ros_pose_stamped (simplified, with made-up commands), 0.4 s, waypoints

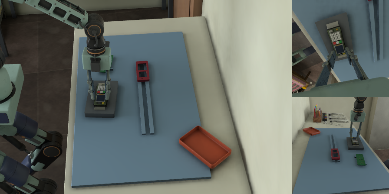R 439 -68 79, -1 -13 -99, 100 -7 0, 39. Camera 611 -1369 1319, 0 72 -70, 100 -2 -2
pose: {position: {x: 0.4394, y: -0.0684, z: 0.0786}, orientation: {x: 0.729, y: 0.682, z: -0.049, w: 0.045}}
gripper: {position: 0.0390}

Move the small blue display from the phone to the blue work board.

pose: {position: {x: 0.4388, y: -0.0679, z: 0.0711}, orientation: {x: 0.728, y: 0.682, z: -0.050, w: 0.045}}
